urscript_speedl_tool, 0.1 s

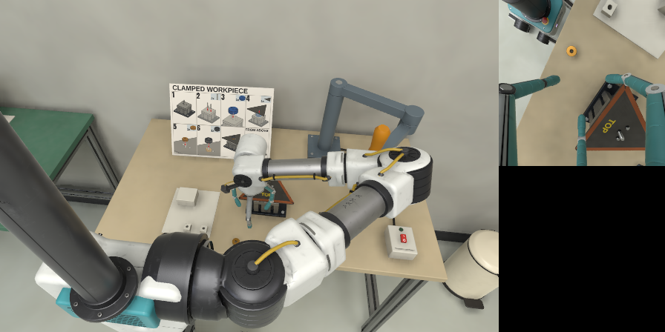R -2 904 588, 0 100 0, 13 0 99, 90, tips 0 -50 200, 46 27 200, -45 26 200. Base. Camera 1016, -1 75 66, 100 1 0

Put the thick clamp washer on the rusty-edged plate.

speedl(in_tool([0.075, -0.087, 0.117, 0.00, 0.00, 0.00]), a=5)
rq_move(153)
set_thumb([0.000, 0.040, -0.085])
set_index([-0.031, -0.018, -0.040])
set_middle([0.031, -0.018, -0.060])
set_base([0.000, 0.000, 0.00])
